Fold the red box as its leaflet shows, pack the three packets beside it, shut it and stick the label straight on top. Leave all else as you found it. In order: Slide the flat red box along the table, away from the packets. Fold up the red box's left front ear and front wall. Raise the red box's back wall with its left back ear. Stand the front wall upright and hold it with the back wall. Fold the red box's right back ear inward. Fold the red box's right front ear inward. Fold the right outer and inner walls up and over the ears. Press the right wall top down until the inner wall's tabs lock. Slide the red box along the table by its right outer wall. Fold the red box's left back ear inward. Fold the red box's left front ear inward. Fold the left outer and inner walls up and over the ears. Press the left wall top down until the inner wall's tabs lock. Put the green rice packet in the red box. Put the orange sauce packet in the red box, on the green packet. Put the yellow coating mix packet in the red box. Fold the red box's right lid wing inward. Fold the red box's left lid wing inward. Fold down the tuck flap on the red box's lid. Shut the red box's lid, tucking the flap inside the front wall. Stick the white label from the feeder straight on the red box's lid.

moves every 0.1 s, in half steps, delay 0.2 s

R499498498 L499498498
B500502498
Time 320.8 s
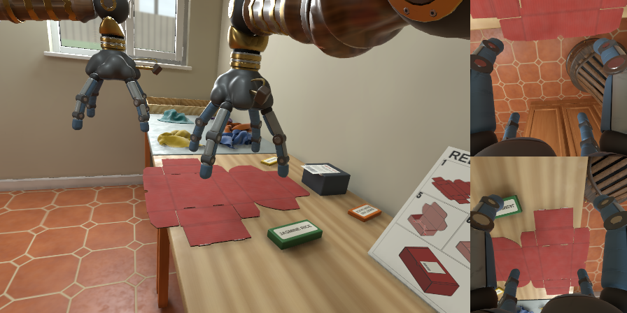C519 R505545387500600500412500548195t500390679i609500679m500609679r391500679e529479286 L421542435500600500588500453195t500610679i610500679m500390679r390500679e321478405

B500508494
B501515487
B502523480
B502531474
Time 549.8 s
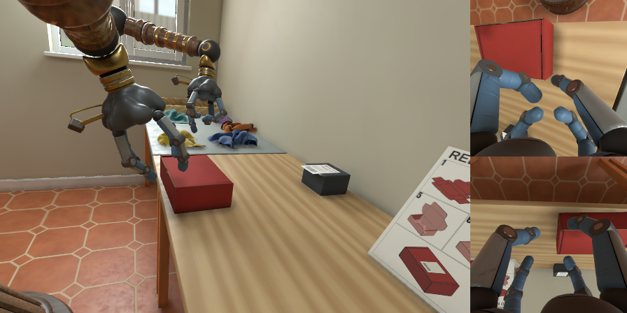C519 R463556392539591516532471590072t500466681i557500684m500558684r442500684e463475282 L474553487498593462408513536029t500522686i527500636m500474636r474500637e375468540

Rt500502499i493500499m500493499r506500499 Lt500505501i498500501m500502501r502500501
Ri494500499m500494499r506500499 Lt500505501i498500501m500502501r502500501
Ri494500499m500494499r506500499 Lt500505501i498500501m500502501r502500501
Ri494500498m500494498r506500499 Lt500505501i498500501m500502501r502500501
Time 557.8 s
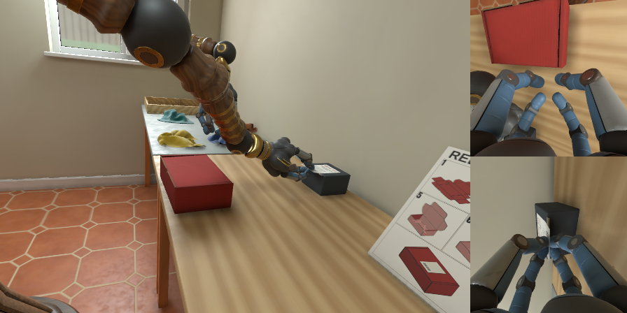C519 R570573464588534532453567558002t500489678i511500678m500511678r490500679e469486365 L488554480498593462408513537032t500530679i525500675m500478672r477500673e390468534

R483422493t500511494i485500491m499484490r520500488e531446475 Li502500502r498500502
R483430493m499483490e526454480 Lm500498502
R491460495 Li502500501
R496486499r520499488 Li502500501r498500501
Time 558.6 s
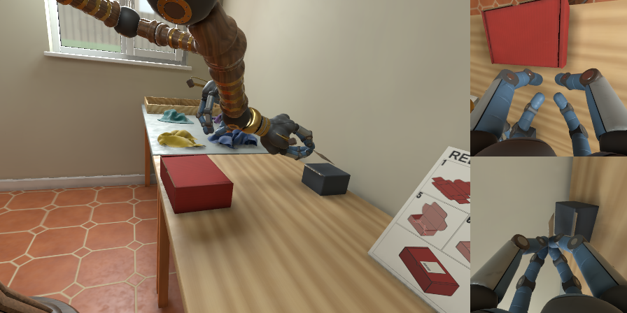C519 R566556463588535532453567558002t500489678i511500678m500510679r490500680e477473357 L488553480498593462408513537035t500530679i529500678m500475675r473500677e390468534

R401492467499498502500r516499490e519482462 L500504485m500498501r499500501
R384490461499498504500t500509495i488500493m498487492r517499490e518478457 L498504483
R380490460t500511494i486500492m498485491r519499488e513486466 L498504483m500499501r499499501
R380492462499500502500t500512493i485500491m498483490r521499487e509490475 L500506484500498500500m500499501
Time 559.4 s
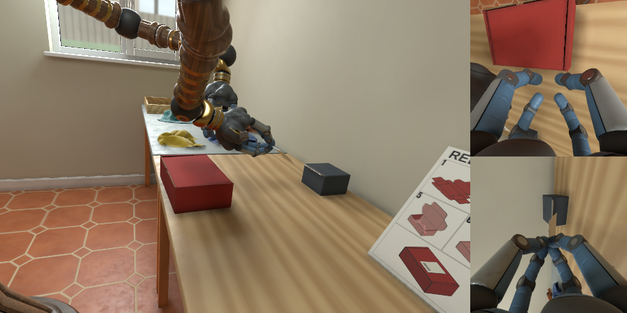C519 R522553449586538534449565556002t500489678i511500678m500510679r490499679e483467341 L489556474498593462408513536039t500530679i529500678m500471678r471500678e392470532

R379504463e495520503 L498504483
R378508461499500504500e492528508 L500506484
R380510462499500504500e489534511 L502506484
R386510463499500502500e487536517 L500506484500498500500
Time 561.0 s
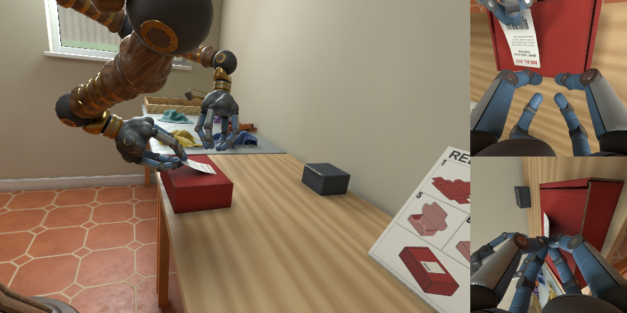C519 R466567432582546535442563552002t500489678i511500678m500511679r490499679e476485346 L490562463499593463407513535040t500530679i529500678m500470679r471500678e397474529

hold
R503498497500498500500m497490494r517499490 L492502454511502520500e560508460
R505498495500494500500 L487506411522506541500e610526416
L487508401525508544500e618522401
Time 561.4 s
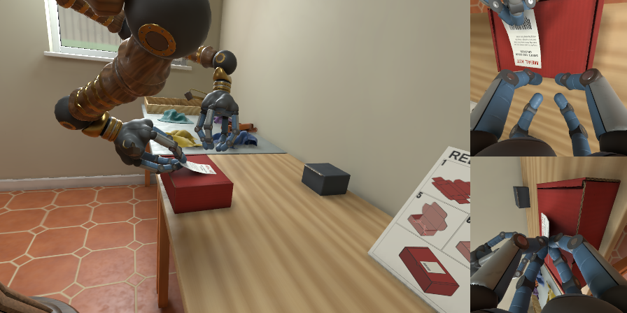C519 R467567432581546535442563551002t500489678i511500678m500511679r490499679e477485346 L488563457489594467407502537040t500530679i529500678m500470679r471500678e401475526

L489506418522508535500
Rm496490494 L489502441516506525500
L490504462510504517500
L492510477505502512500
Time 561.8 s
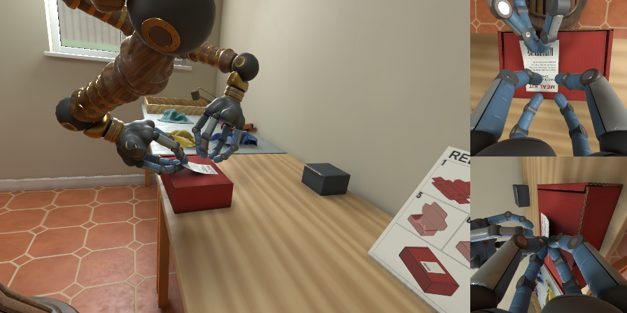C519 R467567431581547537441563551002t500489678i511500678m500511679r490499679e477484345 L486564442465592482412474539040t500530679i529500678m500470679r471500678e421477508

L495514488
L497516495
L497518497
Ri492500495 L497518497
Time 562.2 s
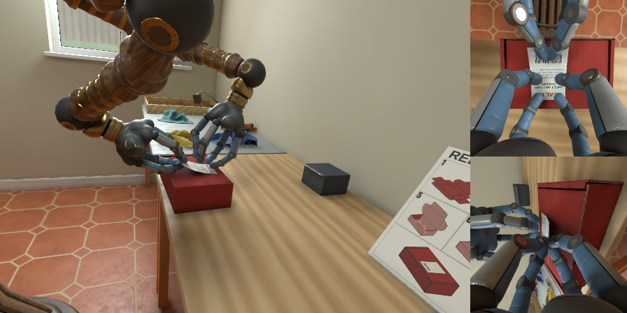C519 R467567432581547537441563551002t500489678i511500678m499511679r490499679e477484345 L485568440461591483413470539040t500530679i529500678m500470679r471500678e425479504

L499516498
Rr518498489 L499512498r498500501
Lm498497502
Lm496496502r496497502
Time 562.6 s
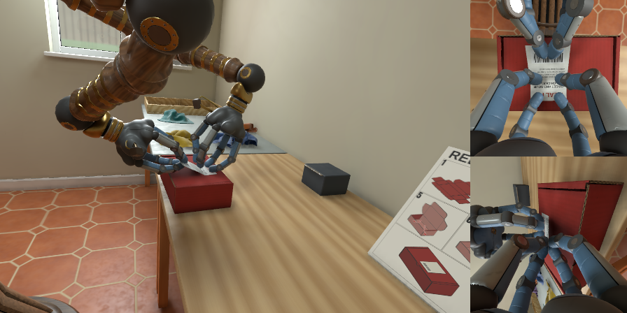C519 R467567431581546537441563551002t500489678i511500678m500511679r490499679e477483345 L485570440462591483413470539037t500530679i529500678m502473677r473502677e425480503

Lm496495502r496496502
Ri492500496 L494508498m496494502r495496502
Lr494496502
Rt500507497i493500497m497492496r514499492
Rt500503499i497500499m499497499r506499497
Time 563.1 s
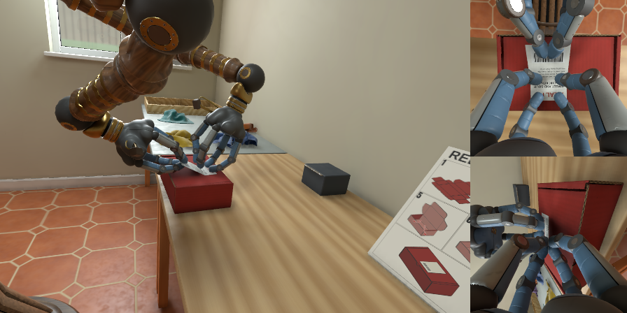C519 R467567431581547537441563551002t500488678i511500678m500511679r490499679e477484345 L485570440462591483413471539037t500530679i529500678m501472677r473501677e425480503

Rt500499500i501500500m500501500r499500500
Rr499500500
Rt500498499i502500499m500502499r498500499
Rt500498499i502500499m500503499r498500499
Rt500496500i505500500m500506500r495500500
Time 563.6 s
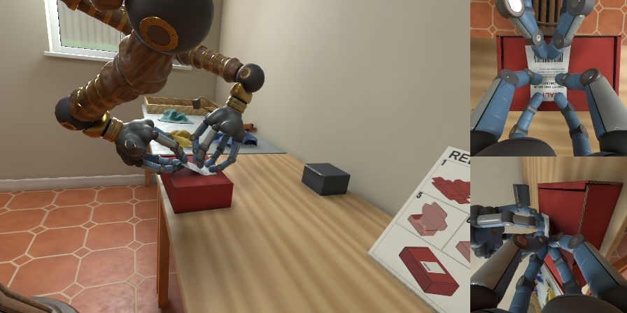C519 R467567431581546537441563551006t500487679i513500678m500512679r487499680e477484345 L485570440462591483413471539037t500530679i529500678m501473677r473501677e425480503

R498498499i506500500m500507500r494500499
Ri506500501m499507501r495501500
Rt500498500i505499501m498507501
Rt500499500i502500501r499501500
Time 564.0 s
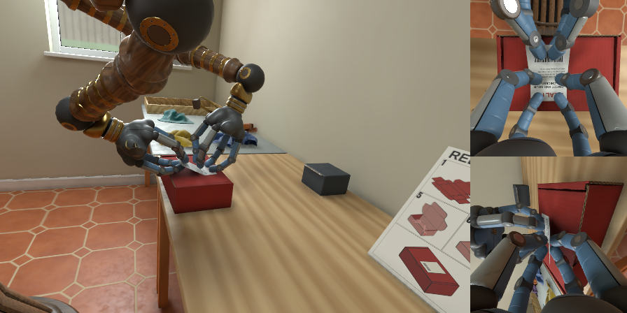C519 R467567431581546537441563551014t500483679i519500678m502517678r483499679e477484345 L485570440462591483413470539037t500530679i529500678m501473677r473501677e425480503

Ri500500501m497504501
Ri498500500m498502501
hold
Rm498501501
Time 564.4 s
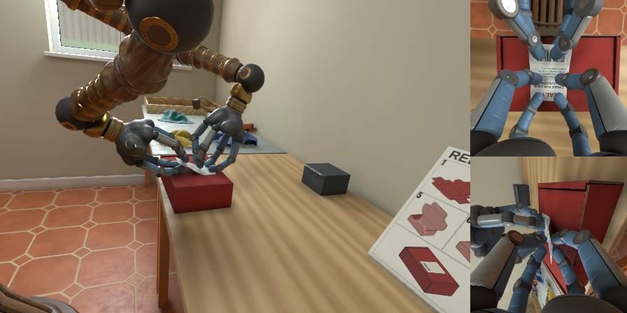C519 R467567432581546537441563551019t500482679i520500679m500521678r482500679e477484345 L485570440462591483413470539037t500530679i529500678m501473676r473500676e425480503

Rm498500501
Ri499500500
R500500500m499499501
hold
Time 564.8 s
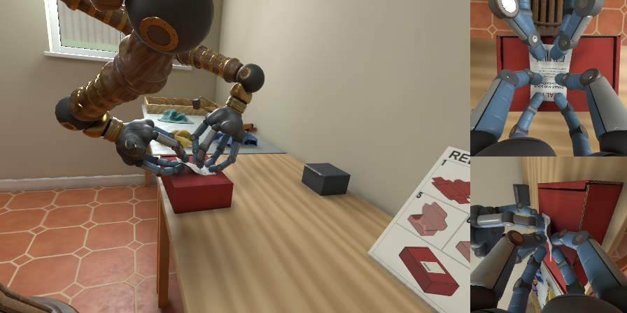C519 R467567431581547537441563551019t500482679i519500679m499520679r482500679e477484345 L485570440462591483413470539037t500530679i529500678m501473676r473500676e425480503

hold
R484498491
R467496485
R459498483m501499500
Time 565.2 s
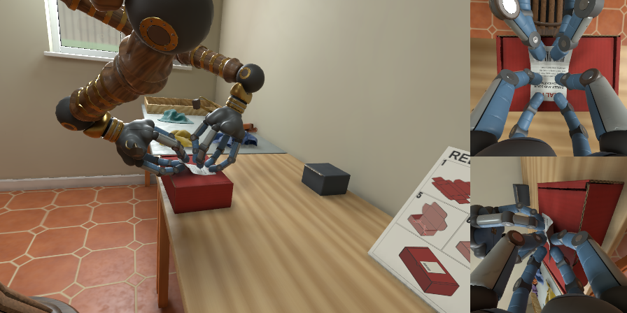C519 R467567432581546537441563551018t500482679i519500679m499519680r482500679e477484345 L485570440462591483413470539037t500530679i529500678m501473676r473500676e425480503

R461498483m501499499
R461502483499502502500
R463506484499504504500
R467510485497504503500e492516508
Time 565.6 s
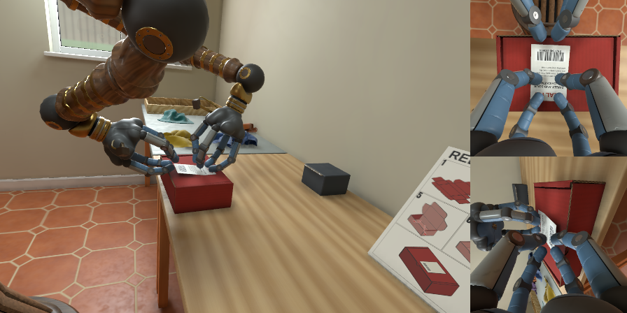C519 R458567428580547537440562551017t500482679i519500679m499518679r482500679e475488346 L485570440462591483413470539037t500530679i529500678m501473676r473500676e425480503

R474516489497502503500 Le506500493
R485524494
R495532497
R500544500
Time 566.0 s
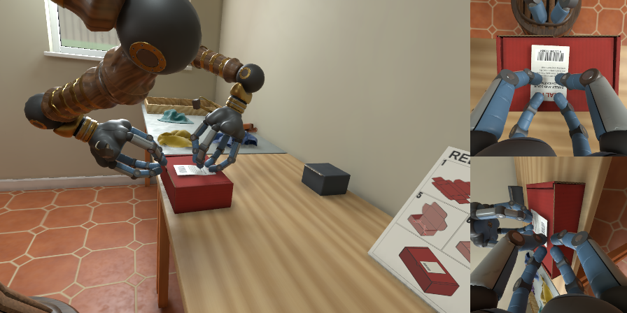C519 R452571425580550534440562551017t500482679i519500679m500518679r482500679e473492348 L485570440462591483413470539037t500530679i529500678m501473676r473500676e425479503

R504554501 L495508497
R510550503 L482508491499500504500
R512538503 L465508484496500507500
R508520502 L456510480495500509500
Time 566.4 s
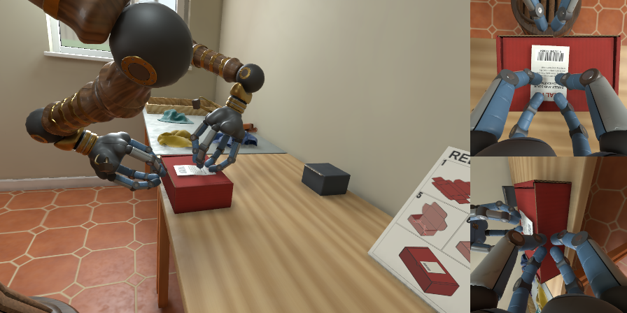C519 R453581426580550534440562551017t500482679i519500679m500518679r482500679e470497348 L485570440462591483413470539037t500530679i529500678m500473677r473500676e425480503

L456512480495500511500
Rt500498501 L456512478495500511500e495518497
L454512477497500512500e495516497
L452514479496500514500e495520495
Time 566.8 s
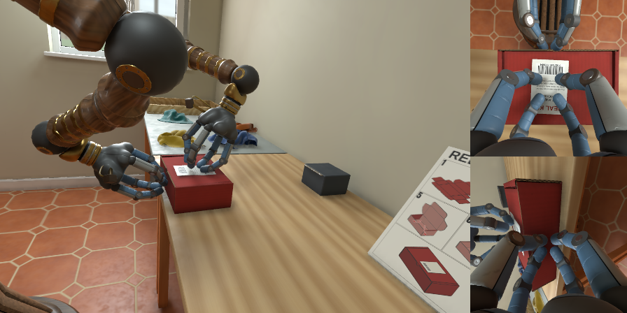C519 R454585426580550534440562551015t500483678i519500679m500518679r482500679e469498348 L476570436456588480415467540036t500530679i529500678m498474676r474498676e422482505

Rt500497502 L454512479494500513500e493522496
L456512480495500511500e490522497
L456512480495500511500e493522496
Rt500496502 L469512485
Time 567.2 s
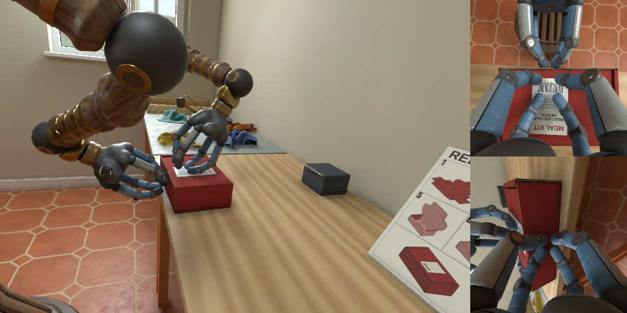C519 R454585426580550534440562551015t500483678i519500679m500518679r482500679e469498348 L468570432451585479417462541036t500530679i529500678m499474676r474499676e420485506

R502498499
hold
Rt500496502
hold
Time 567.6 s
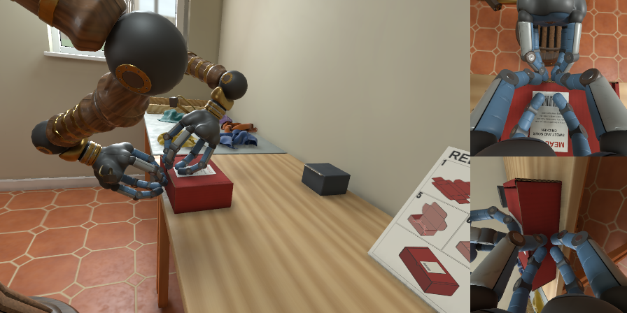C519 R454585426580550534440562551015t500483678i519500679m500518679r482500679e469498348 L464570430449583477418460541035t500530679i529500678m499475676r474500676e419486506

Rt500495502
R501496496t500492502i502500500m500503500r497500500 L493508496t500491502i499500490m501498487r498501486
R489488480499500504500t500485502i508500500m500508500r492500500 L495492497t500474501i502500462m501487453r487501453
R478480465t500478501i513500500m500514500r486500500e510488484 L498474499i503500459m501484453r484501453
R477476456499500504500t500485499i514500500m500514500r486500500e512486480 L502462501t500481498i505500469m500490469r493500469
R482476458498500506500t500495499e515484475 L499468504t500491497i506500488m500496493r497500494
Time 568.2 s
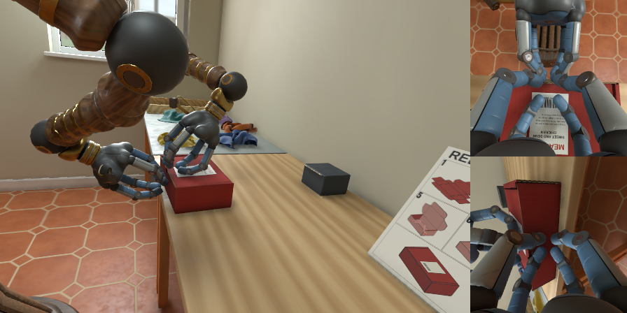C519 R452583424579551534439561550030t500473680i522500679m500522678r478500678e470497346 L464569430448582477418460541023t500515682i525500656m500473648r472500648e419485507

R495476457498502506500t500502499i506500500 L496476514t500494498i505500497m500503502
R509478457498502506500 L495480526501500498500t500498500i504500496
R518478455496500507500 L492482537501500496500t500499500
R523474452496500507500 L488482553503500497500r501500501
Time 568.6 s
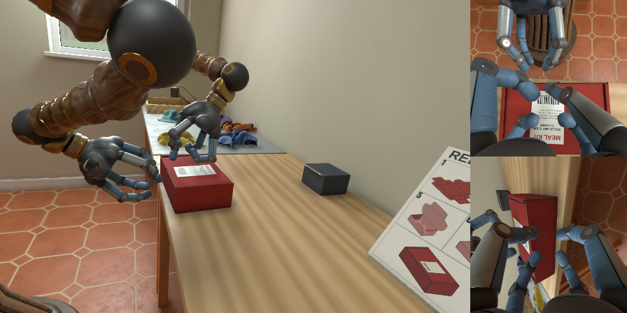C519 R450578413576556533436558550050t500464679i534500679m500534679r466500678e474493339 L464562434449583477418460541016t500500679i533500635m500465631r465500631e417482510

R525470445496500507500 L484478574503500495500e463474544
R529468439495500509500 L479474594504500493500e452466553
R531466438495500509500 L476472603504500493500e444466555
R532466436495502509500 L476470605504502493500
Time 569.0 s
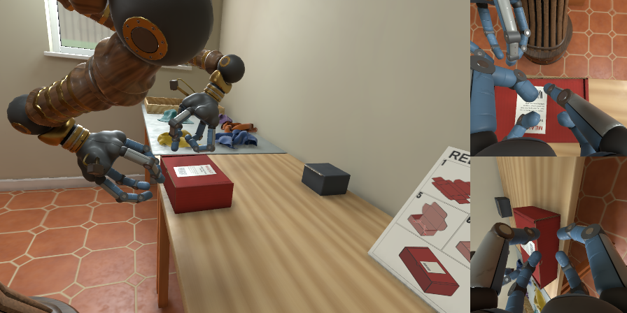C519 R456572402572561532432555548050t500465679i535500679m500534679r466500678e481482326 L461558450453585479416463540015t500500679i534500632m500466632r466500632e408477521

R532466436495502509500e522422427 L477470608504502493500
R531466438495500509500 L478472606505500491500
R531466438495500509500 L478470606505500491500e440466540
R528468441495500509500e500434409 L478472598506500493500e448468532
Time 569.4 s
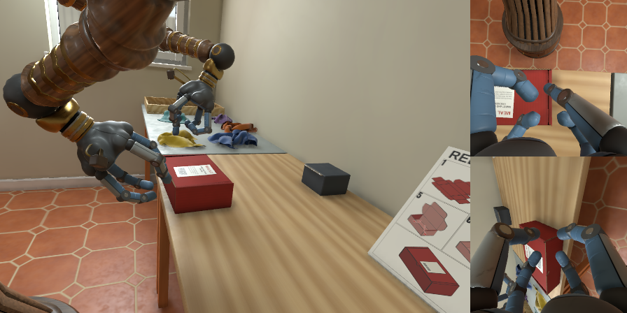C519 R462565390568567530429552546050t500465679i535500679m500534679r466500678e485466310 L457553472457588481414467540015t500500679i534500632m500466632r466500632e392470532

R517480461498500506500e495464432 L486482558e471484515
Re497490474 L494494515e498496501
L501500498
hold
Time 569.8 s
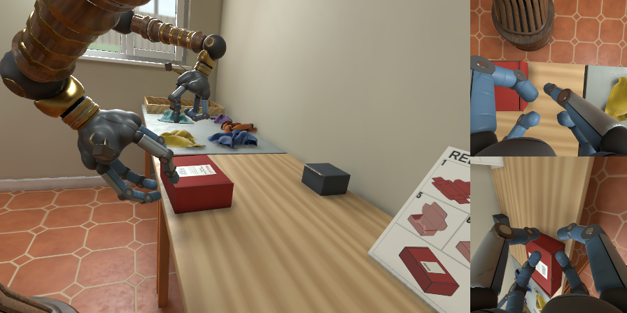C519 R467560380564571528426549545050t500465679i535500679m500534679r466500678e485457297 L453548489462591483413471539015t500500679i534500632m500466632r466500632e384465537

hold
hold
hold
hold
